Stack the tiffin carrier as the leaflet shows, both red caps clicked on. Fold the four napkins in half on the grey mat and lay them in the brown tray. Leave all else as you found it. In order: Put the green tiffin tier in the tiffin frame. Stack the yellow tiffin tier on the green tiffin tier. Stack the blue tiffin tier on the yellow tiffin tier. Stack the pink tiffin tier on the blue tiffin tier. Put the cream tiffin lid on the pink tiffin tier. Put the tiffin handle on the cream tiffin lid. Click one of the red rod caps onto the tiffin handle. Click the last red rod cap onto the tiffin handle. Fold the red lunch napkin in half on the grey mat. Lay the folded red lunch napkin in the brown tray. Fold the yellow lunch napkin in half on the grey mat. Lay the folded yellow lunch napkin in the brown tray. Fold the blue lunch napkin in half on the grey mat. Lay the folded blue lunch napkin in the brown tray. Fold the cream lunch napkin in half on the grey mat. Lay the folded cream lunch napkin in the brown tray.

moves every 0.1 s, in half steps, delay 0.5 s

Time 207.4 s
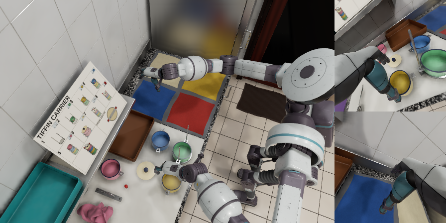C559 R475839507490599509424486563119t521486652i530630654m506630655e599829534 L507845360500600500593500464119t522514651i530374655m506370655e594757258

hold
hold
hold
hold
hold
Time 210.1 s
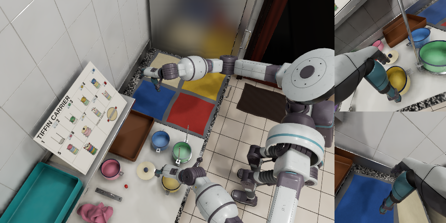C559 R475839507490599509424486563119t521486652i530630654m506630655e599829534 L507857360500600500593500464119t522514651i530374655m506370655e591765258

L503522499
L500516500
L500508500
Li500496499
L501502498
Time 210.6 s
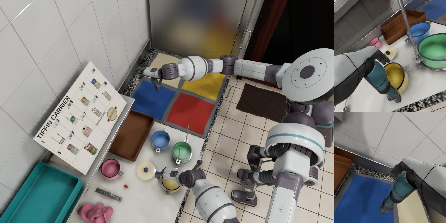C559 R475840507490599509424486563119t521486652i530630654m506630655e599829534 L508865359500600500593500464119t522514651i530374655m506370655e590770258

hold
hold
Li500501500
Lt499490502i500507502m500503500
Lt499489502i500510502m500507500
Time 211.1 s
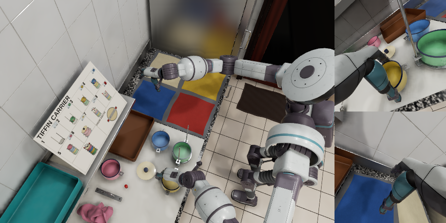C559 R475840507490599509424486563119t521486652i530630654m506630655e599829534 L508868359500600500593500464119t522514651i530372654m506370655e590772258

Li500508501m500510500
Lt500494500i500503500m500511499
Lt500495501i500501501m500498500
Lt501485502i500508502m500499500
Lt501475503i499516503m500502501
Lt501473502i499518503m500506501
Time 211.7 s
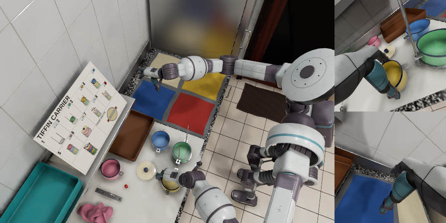C559 R475839507490599509424486563119t521486652i530630654m506630655e599829534 L508868359500600500593500464109t521506653i530377655m506374655e590772258

Lt501473501i499519502m500507500
hold
hold
hold
L500490500
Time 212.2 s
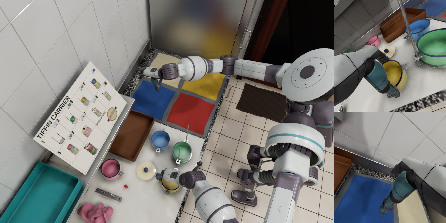C559 R475839507490599509424486563119t521486652i530630654m506630655e599829534 L508868359500600500593500464103t521502654i530378655m506378655e590772258

L500480500
L500462500
L502452501
L502440501
L500434500
L500430500
L500430500
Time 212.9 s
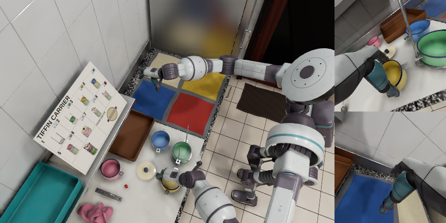C559 R474840507490599509424486563119t521486652i530630654m506630655e599829534 L508867359500600500593500464102t521501654i530379655m505379655e590770258

L500430500
L500430500
L500430500
L502432501
L500430500e520472499
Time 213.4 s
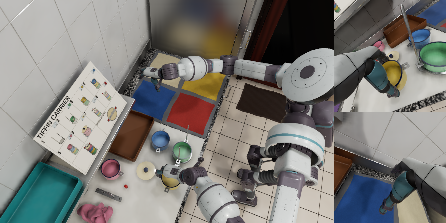C559 R475839507490599509424486563119t521486652i530630654m506630655e599829534 L508852359500600500593500464102t521501654i530379655m505379655e593760258

L500430500e519472500
L500430500
L500432500
L500432500
L500432500
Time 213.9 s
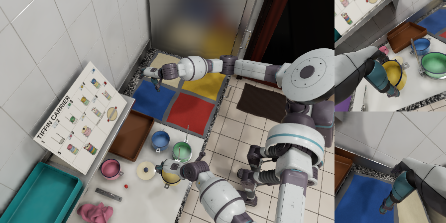C559 R475840507490599509424486563119t521486652i530630654m506630655e599829534 L508834359500600500593500464102t521501654i530379655m505379655e597749258

L501432503
L504432508
L509442522
L513456541
L518476555
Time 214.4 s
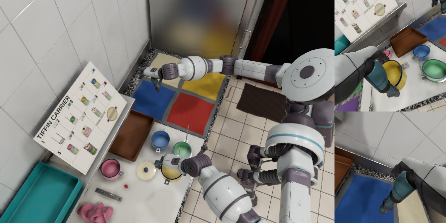C559 R475839507490599509424486563119t521486652i530630654m506630655e599829534 L508817359500600500593500464102t521501654i530379655m505379655e602742259

L520490562498500499500
L521498565e463458533
L523500566e467444539
L525498566
L524498564t503474501
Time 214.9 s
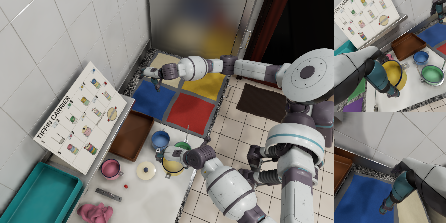C559 R475839507490599509424486563119t521486652i530630654m506630655e599829534 L510802364500600500593500464102t521501654i530379655m505379655e602738260

L522500563
L522500563
L523500566
L522500563
L520510556
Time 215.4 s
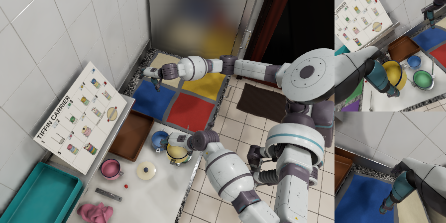C559 R474839507490599509424486563119t521486652i530630654m506630655e598829534 L515800380500600499593500464102t521501654i530379655m505379655e592728269

L517524547502498501500
L511538529
L502544511t500474500
L498540499
L499528496
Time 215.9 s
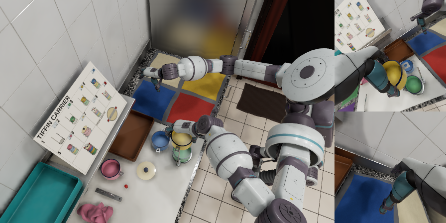C559 R474840507490599509424486563119t521486652i530630654m506630655e598829534 L521801397500600499593500464102t522501654i530379655m505379655e585712283

L501514498
hold
hold
hold
hold
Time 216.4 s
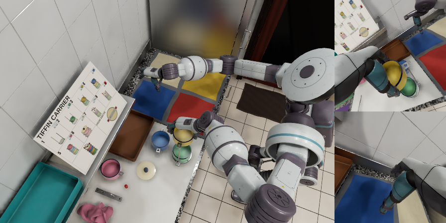C559 R474840507490599509424486563119t521486652i530630654m506630655e599829534 L523809403500600500594500465102t521501654i530379655m505379655e577709291

L503500499
L507504498
L509506499
L504508499
L502508501
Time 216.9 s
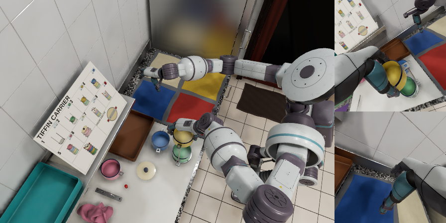C559 R475839507490599509424486563119t521486652i530630654m506630655e599829534 L523811403500600500594500465102t521501653i530379655m505379655e576710291

L500510500
L500510500
L500508500
L500508500
L500508500
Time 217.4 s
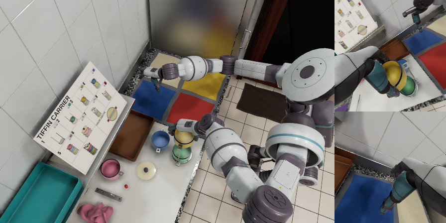C559 R475839507490599509424486563119t521486652i530630654m506630655e599829534 L524813403500600500594500465102t521501653i530379655m505379655e576711290

L500510500
L500508500
L500508500
L500508500
L500508500
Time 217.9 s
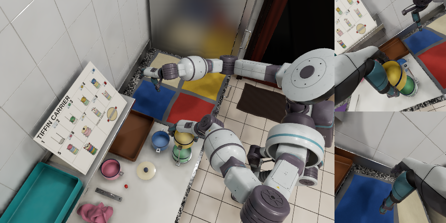C559 R475839507490599509424486563119t521486652i530630654m506630655e599829534 L524815403500600500594500465102t521501653i530379655m505379655e575712291

hold
hold
L502500501
hold
hold
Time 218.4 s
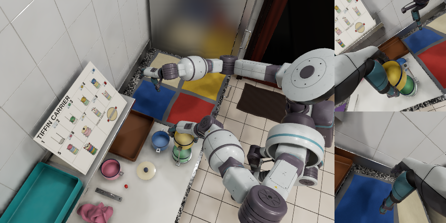C559 R475839507490599509424486563119t521486652i530630654m506630655e599829534 L524818403500600500594500465102t521501653i530379655m505379655e573713291

L500502500
L500508500
L500518500
L500526500
L500532500t502474501i498518502m501506500
L500536500
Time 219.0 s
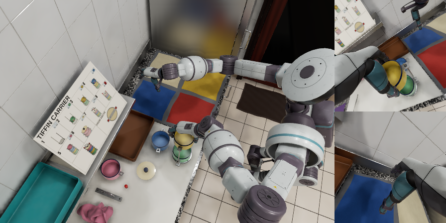C559 R475839507490599509424486563119t521486652i530630654m506630655e599829534 L524818403500600500594500465102t521501653i530379655m505379655e573713291

L500540500
L500540500
L500540500
L500540500
L500542500
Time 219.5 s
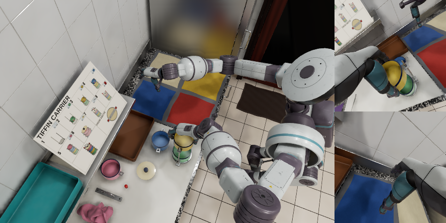C559 R475840507490599509424486563119t521486652i530630654m506630655e599829534 L524824403500600500594500465102t521501653i530379655m506379655e570715292

L500540500
L501540498
L501540498
L500538500
L500534500
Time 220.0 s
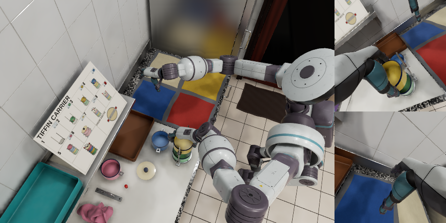C559 R475839507490599509424486563119t521486652i530630654m506630655e599829534 L524835403500600500594500465102t521501653i530379655m506379655e564721294

L500526500
L500518500
L500510500
hold
hold
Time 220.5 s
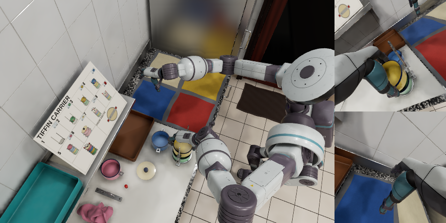C559 R475839507490599509424486563119t521486652i530630654m506630655e599829534 L524845403500600500594500465102t521501653i530379655m506379655e558727296

hold
hold
L500502500
L500506500
L500510500
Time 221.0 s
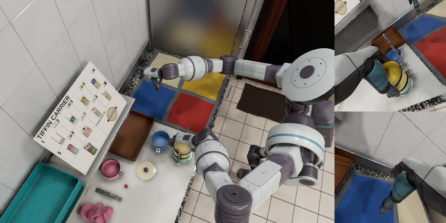C559 R475839507490599509424486563119t521486652i530630654m506630655e599829534 L524849403500600500594500465102t521501653i530379655m506379655e556730297

L500510500
L500510500
L500508500
L500508500
L500508500
L500510500
L500510500
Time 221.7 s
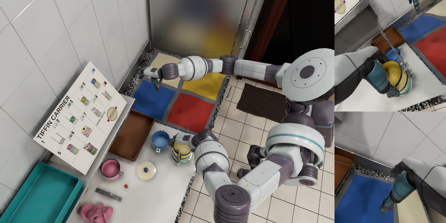C559 R475840507490599509424486563119t521486652i530630654m506630655e599829534 L524851403500600500594500465102t521501653i530379655m506379655e555732297

L500508500
L500498500
hold
hold
hold
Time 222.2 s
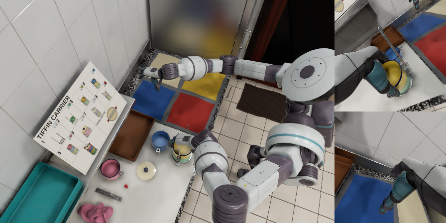C559 R475839507490599509424486563119t521486652i530630654m506630655e599829534 L524853403500600500594500465102t521501653i530379655m506379655e553733297

hold
hold
L500502500t500485502i500511502m500503501
Lt500497500i500502500m500501500
Lt501500500i500499500m500499500
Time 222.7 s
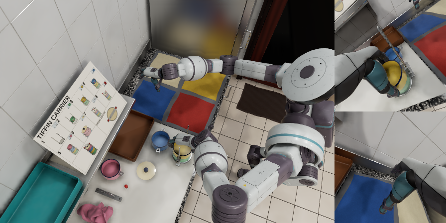C559 R474840507490599509424486563119t521486652i530630654m506630655e599829534 L524853403500600500594500465102t521501653i530379655m506379655e553733298

Lt501500500
Li500499500m500499500
Lt500500501m500499500
Lt500503500i500497500m500496500
Lt500508499i500497500m500492500
Lt500511498i500497500
Lt500507499i500496499
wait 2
L500490500
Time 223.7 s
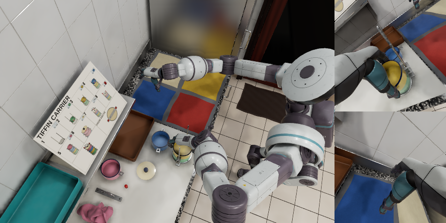C559 R475839507490599509424486563119t521486652i530630654m506630655e599829534 L524853403500600500594500465110t522506653i530375654m505376655e553733298

L501476498
L501458498
L500444500
L502430501
L502422501
L502418501
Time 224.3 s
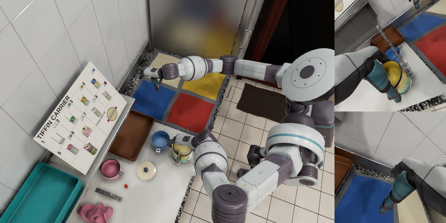C559 R475840507490599509424486563119t521486652i530630654m506630655e599829534 L524853403500600500594500465119t522514652i530370653m505370655e553733297

L500416500
L500416500
L498418499e549450494
L500418500e548454496
L497420501498498499500e544458497
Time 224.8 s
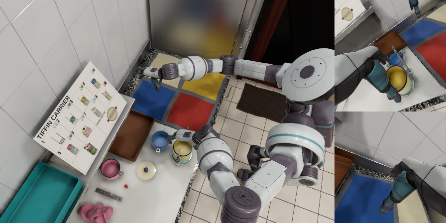C559 R475840507490599509424486563119t521486652i530630654m506630655e599829534 L524838403500600500594500465119t522514652i530370653m505370655e562725294

L489432507498490499500
L476448513498482499500
L465472521496474499500
L456490527496468499500
L454500528496466501500e457472578
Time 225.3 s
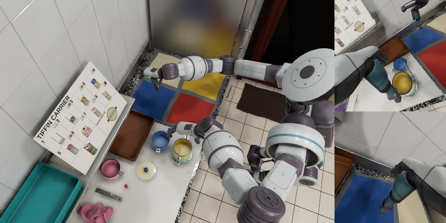C559 R475839507490599509424486563119t521486652i530630654m506630655e599829534 L524817403500600500594500465119t522514652i530370653m505370655e574713291

L454500528496466501500e449494567
L455500526496464501500e444508561
L455500526496464501500e444512561
L454500528497464501500e447516560
L453500530497466501500e449518558
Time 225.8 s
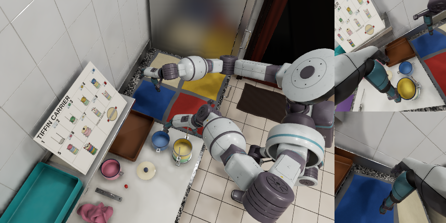C559 R475839507490599509424486563119t521486652i530630654m506630655e598829534 L518806406501600498598499481119t522514652i530370653m505370655e575702301

L454502528496466501500e449522560
L454502528496466501500e449526560
L456506527496466501500e449530558
L460516524496466501500e449538554
L465530519497472501500e450548546
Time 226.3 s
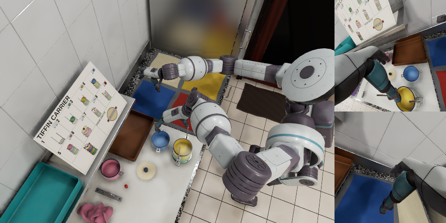C559 R474839507490599509424486563119t521486652i530630654m506630655e598829534 L506805413502600496599498513119t522514652i530370653m505370655e561703317

L473546516497480501500e451558531
L484564509497490501500e450574514
L492576506e450592497
L497584501e458588492
L499584497502500501500e470570496
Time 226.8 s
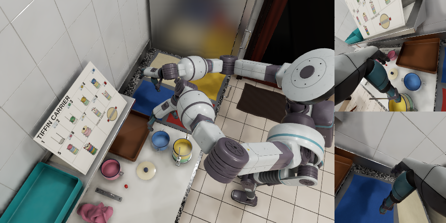C559 R475839507490599509424486563119t521486652i530630654m506630655e599829534 L495807420504600493591499542119t522514652i530370653m505370655e548710331

L500582500e472570494
L502582501e473572499
L500584500e477562505
L500584500
L500576500
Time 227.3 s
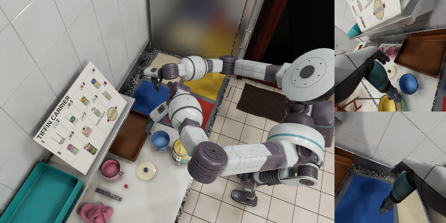C559 R475840507490599509424486563119t521486652i530630654m506630655e599829534 L491823422505600492586500551119t522514652i530370653m505370655e536729334

L500564500
L500548500
L502534501
L500518500
L500506500
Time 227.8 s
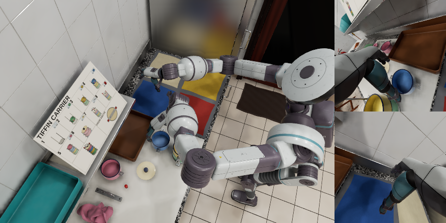C559 R475840507490599509424486563119t521486652i530630654m506630655e599829534 L491844422505600492586500551119t522514652i530370653m505370655e530745335

hold
hold
hold
hold
hold
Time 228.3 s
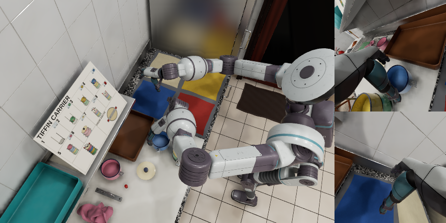C559 R475839507490599509424486563119t521486652i530630654m506630655e598829534 L491856422505600492586500551119t522514652i530370653m505370655e528749338

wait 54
L500504500
L500510500
L500516500
L500520500
L501526503
L501530503
L501530503e494522506
L500528500
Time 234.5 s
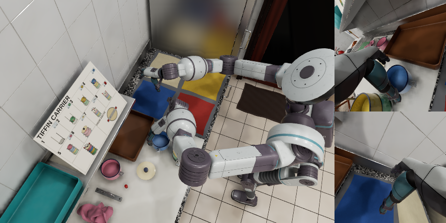C559 R475839507490599509424486563119t521486652i530630654m506630655e598829534 L491857422505600493586500551119t522514652i530370653m505370655e528750338

L500528500
L500524500
L500518500
L500512500
L500508500500502500500
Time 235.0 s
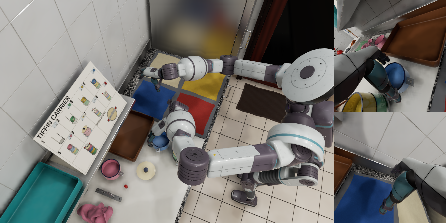C559 R475839507490599509424486563119t521486652i530630654m506630655e598829534 L491863422505600492586500551119t522514652i530370653m505370655e527753340

L500502500
hold
hold
hold
Lt500492502i500507502m500503500
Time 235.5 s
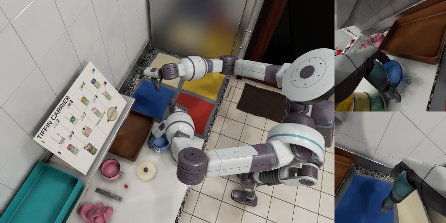C559 R475840507490599509424486563119t521486652i530630654m506630655e599829534 L491868422505600492586500551119t522514652i530370653m505370655e526756341

Lt500490502i500510502m500507500
Li500513501m500510500
Lt500497500i500499500m500511500
Lt500496501i500499500m500499500
Lt500485503i499506502m500499501
Lt500475503i499517503m500501501
Lt500474502i499518503m501506500
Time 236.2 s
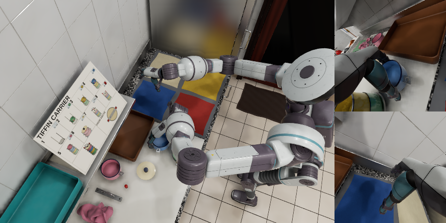C559 R475839507490599509424486563119t521486652i530630654m506630655e599829534 L491869422505600492587500550114t522508653i530375655m505373655e526756341

Lt501475502i499520503m501507500
hold
Lt501476501m500506500
hold
hold
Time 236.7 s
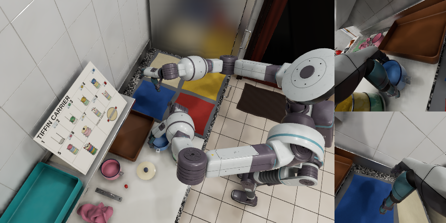C559 R475839507490599509424486563119t521486652i530630654m506630655e599829534 L491869422505600492587500550105t521503654i530377655m505378655e526756341

L500490500
L500480500
L500464500
L502452501
L500438500t503475502i499518502
L500432500
L500428500e512470485
L502430501
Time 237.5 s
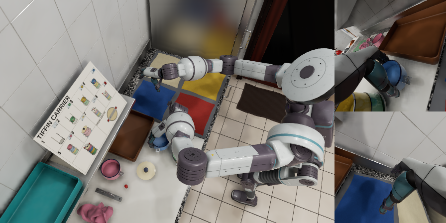C559 R474840507490599509424486563119t521486652i530630654m506630655e599829534 L491867422505600492587500550103t521502654i530378655m506379655e526755341

L500432500
L500432500
L500430500
L502430501e513472488
L500430500
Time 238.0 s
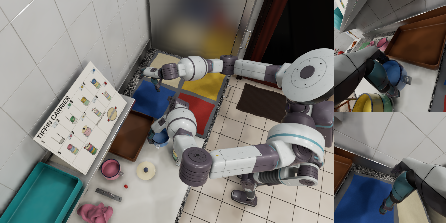C559 R475839507490599509424486563119t521486652i530630654m506630655e599829534 L491852422504600493587500550103t522503654i530379655m506379655e529748337

L500430500
L500430500
L502430501
L500430500e513474492
L500430500e513476492
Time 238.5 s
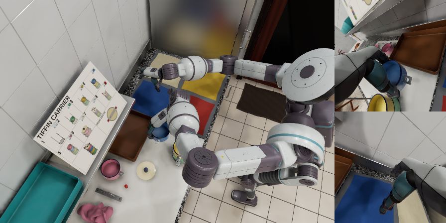C559 R475839507490599509424486563119t521486652i530630654m506630655e599829534 L492835423504600493587500550103t522502654i530379655m506379655e532740334

L500432500e513478494
L503432497
L515436493500502500500
L529446483500504500500
L544468473500506500500
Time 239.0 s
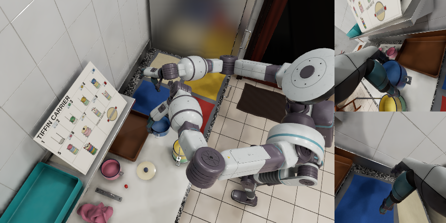C559 R475839507490599509424486563119t521486652i530630654m506630655e599829534 L492817422504600493587500550103t522502654i530379655m506379655e536732331

L554486466498508499500
L558498463498508499500e519502454
L558498463500508500500e519508454
L558500463500508500500e520510450
L560500464498508499500e521506454
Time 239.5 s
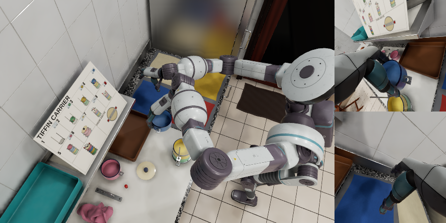C559 R474840507490599509424486563119t521486652i530630654m506630655e599829534 L494801421504600493587500549103t522502654i530379655m506379655e540726327

L561500465499508497500e522504455
L559500466501508498500e522508457
L551514469501506498500e516514461
L539526474498506499500t501476501e509514474
L522542485e498518489
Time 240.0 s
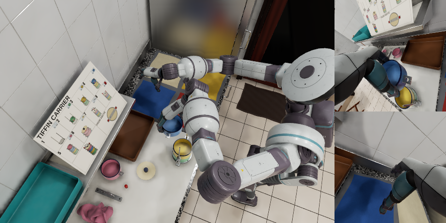C559 R474840507490599509424486563119t521486652i530630654m506630655e599829534 L509799412503600492590501543103t522502654i530379655m506379655e546726315

L508546496
L499542502
L499528502501500498500
L500514500
hold
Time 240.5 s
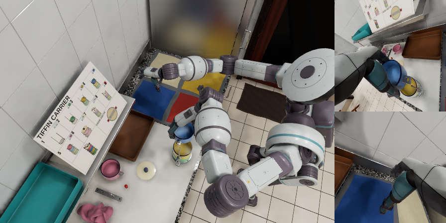C559 R475839507490599509424486563119t521486652i530630654m506630655e599829534 L522802404503600492593501537103t522502654i530379655m506379655e550729305

hold
hold
hold
L500502500
L500506500
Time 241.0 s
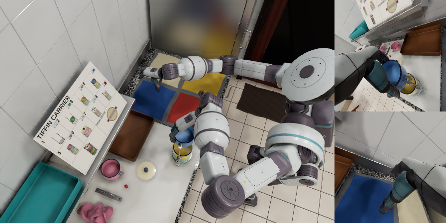C559 R474840507490599509424486563119t521486652i530630654m506630655e599829534 L523811404503600492593500536103t522503654i530379655m506380655e548732305

L502508501
L502510501
L500510500
L500510500
L500508500
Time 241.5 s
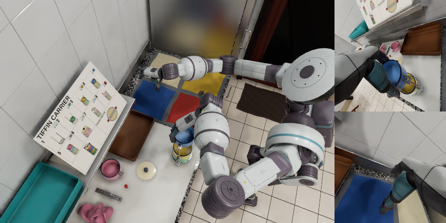C559 R475840507490599509424486563119t521486652i530630654m506630655e599829534 L523811404503600492593500536103t522503654i530379655m506380655e548732305

L500508500
L499508502
L499508502
L500510500
L500510500
